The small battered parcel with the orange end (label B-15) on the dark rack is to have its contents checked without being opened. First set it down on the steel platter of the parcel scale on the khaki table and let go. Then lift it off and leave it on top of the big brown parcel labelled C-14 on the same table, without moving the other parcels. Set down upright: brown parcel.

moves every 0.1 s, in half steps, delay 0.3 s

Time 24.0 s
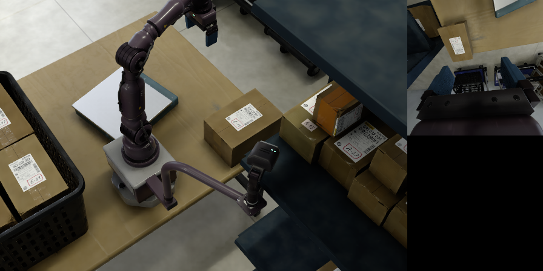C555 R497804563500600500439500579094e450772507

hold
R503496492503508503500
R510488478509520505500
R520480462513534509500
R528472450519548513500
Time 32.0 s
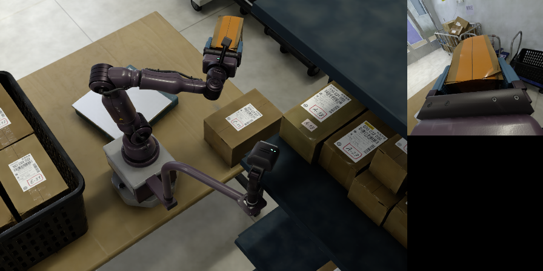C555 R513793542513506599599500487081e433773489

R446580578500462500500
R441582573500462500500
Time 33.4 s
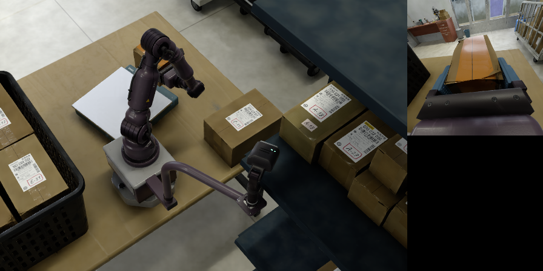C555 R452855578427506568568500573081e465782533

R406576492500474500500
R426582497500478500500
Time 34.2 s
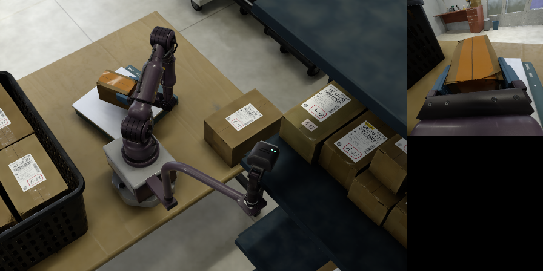C555 R422887577410506542542500591081e466809563

hold
hold
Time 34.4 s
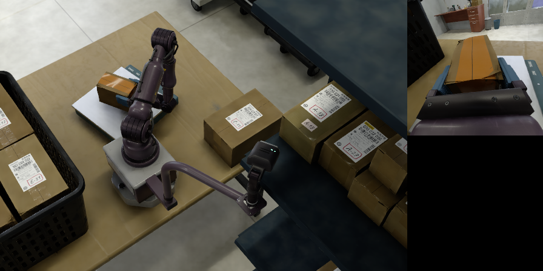C555 R421889577410507542542500591081e466810564

R500502500
R500508500500500500500
R500510500
R500510500
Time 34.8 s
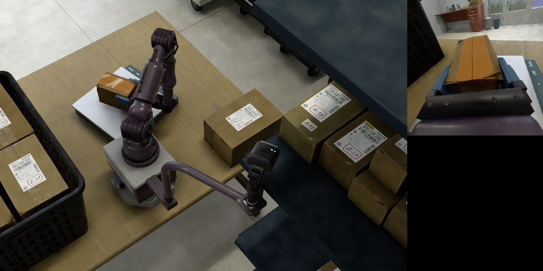C555 R421889577410507542542500591081e466811564

R500508500500500500500
R501506502
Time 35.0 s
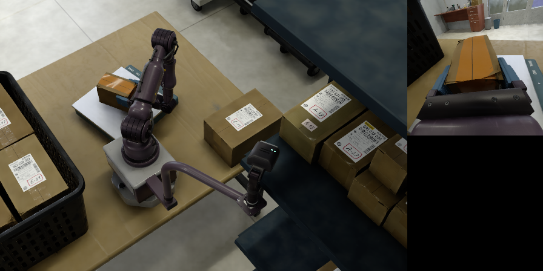C555 R421890577410507542542500591081e467812564

R500506500
R500508500
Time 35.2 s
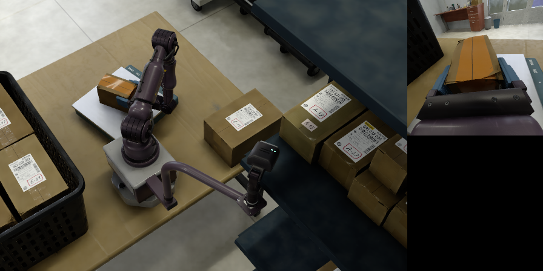C555 R421891577410507542542500591081e467813565

R500508500
R500500500
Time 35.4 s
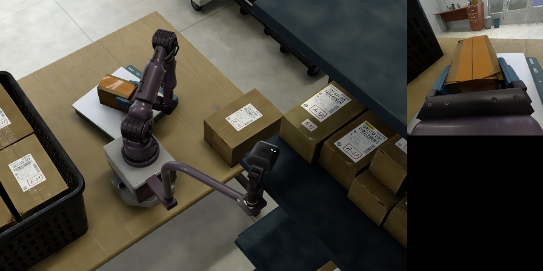C555 R421892577410507542542500591081e467814565

hold
hold
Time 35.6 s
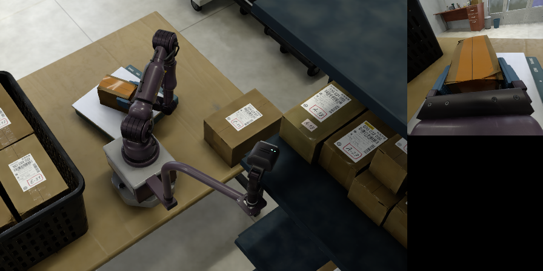C555 R421892577410507542542499591081e467814565

hold
hold
hold
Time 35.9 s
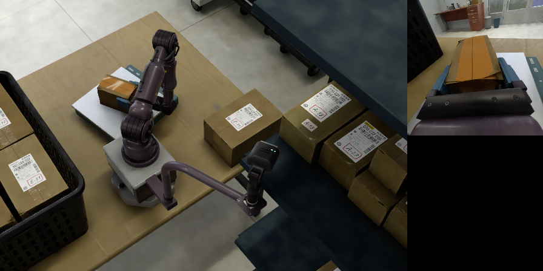C555 R421892577410507542542500591081e467814565

R500500500500500500513
hold
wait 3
